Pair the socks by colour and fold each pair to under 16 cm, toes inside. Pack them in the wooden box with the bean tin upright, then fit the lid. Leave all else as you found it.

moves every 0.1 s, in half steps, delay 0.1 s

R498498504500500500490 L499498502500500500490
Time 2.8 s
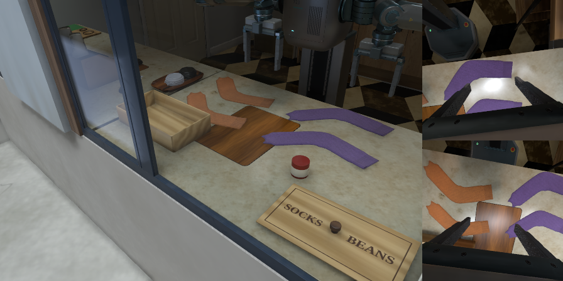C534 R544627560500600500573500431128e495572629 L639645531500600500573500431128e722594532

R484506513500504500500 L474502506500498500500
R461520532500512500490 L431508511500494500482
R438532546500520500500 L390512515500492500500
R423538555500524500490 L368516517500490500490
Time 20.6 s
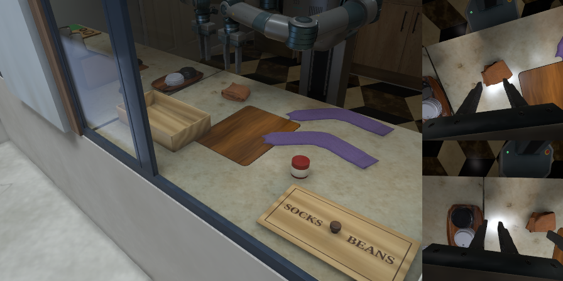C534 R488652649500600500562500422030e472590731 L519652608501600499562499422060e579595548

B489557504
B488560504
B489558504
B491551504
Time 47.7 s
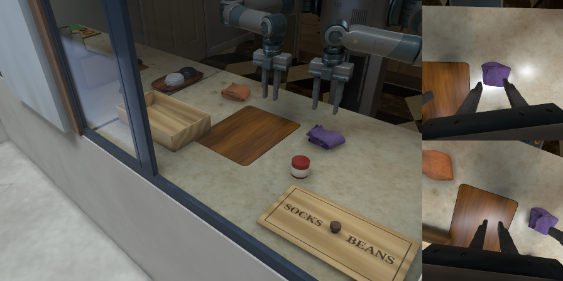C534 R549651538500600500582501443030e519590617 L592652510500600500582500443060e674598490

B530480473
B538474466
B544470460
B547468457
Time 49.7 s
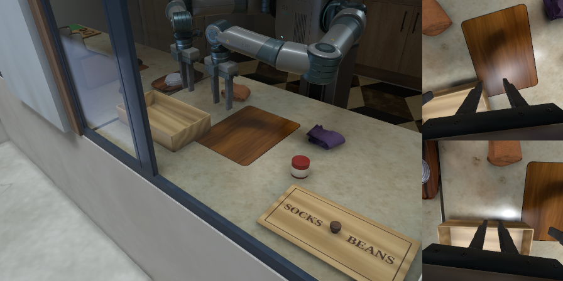C534 R471652567500600500563500423030e464590652 L504652528500600500563500423060e577598487

hold
R526500521500524500514 L547500491500520500510
R551502540500550500527 L594502482500540500519
R572504557500570500500 L632504472500556500500
R579504560500576500514 L644502470500562500510
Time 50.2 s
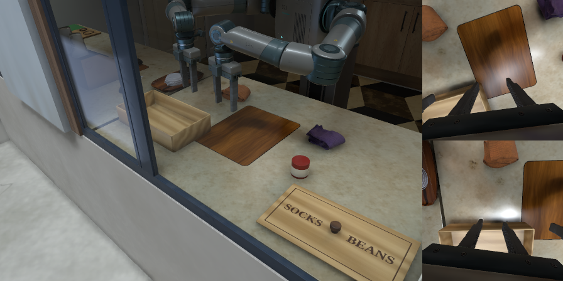C534 R473652570500600500555500416057e463590654 L510652527500600500556500417079e582598485

R578504562500578500500 L647504469500564500500
R576506562501578498514 L644504470501564498510
R576506562501578498500 L644506470501564498500
R578506562501578498514 L644504470501564498509
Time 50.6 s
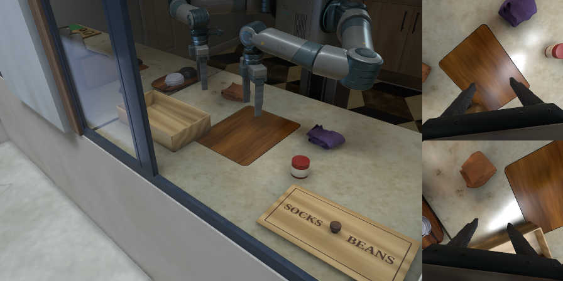C534 R486653579499600500514500401085e462591660 L534653521499600500524500403099e605600477

R577504564500578500500 L646504471501564498500
R577504564500578500514e495496522 L646504471499562497510
R576504563500578500500e498494516 L646504471499562497500
R576506563499578497513e498496514 L644504470499562497509e664484517
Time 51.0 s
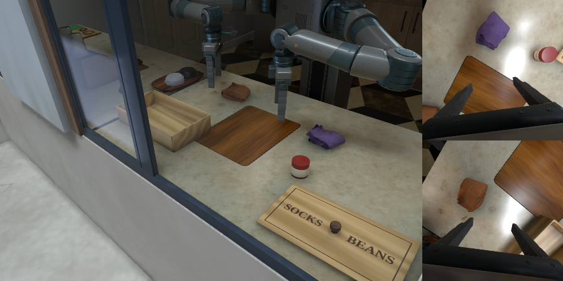C534 R499654589499600500469500405113e461591664 L557654516499600500487500401118e630600474

R576508562499576497500 L642506470501562498500
R578510562499572497500 L639508473501558498500
R577524564501554498500 L629524475501544498500
R573536560501534498500 L610534478498526499500
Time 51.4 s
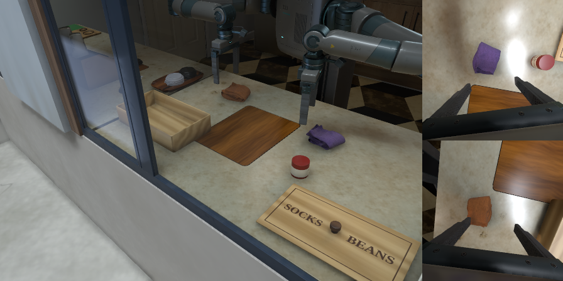C534 R512655599499600499432499427126e461590666 L581655510499600500454500411127e659597478

R552532543 L575530485498512499500
R529518525501506498500
hold
L502500501501500498500
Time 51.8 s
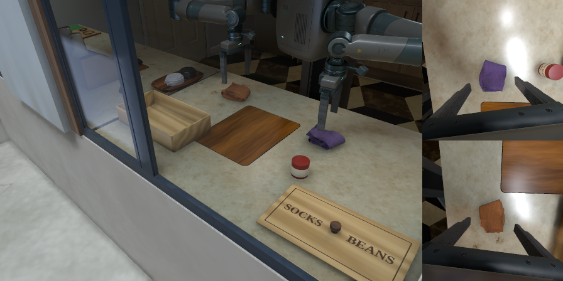C534 R522660607500600500422500438126e461594665 L596660507499600500443499418127e678595485

hold
hold
hold
R506532496 L504530500
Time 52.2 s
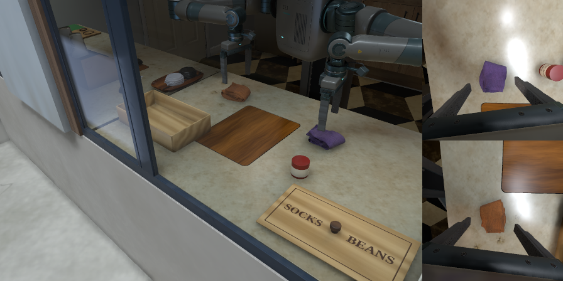C534 R522660607500600500422500438126e461594665 L596660507500600500443500418127e678595485

R510564491 L506562496
R510586491e504560484 L508584497
R506584496e506558492 L505584498
R502578501 L502578501
